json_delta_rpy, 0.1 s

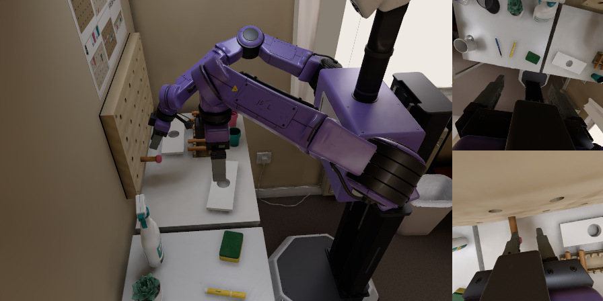R 682 -203 929, 43 0 -90, 0 -100 0, 37. L 458 185 1187, 0 0 -100, 0 -100 0, 94. Base. Camera 467 749 1723, -4 -74 -67, -100 7 -2

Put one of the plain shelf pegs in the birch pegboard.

{"right": {"position": {"x": -14.1, "y": -15.8, "z": -6.1}}}
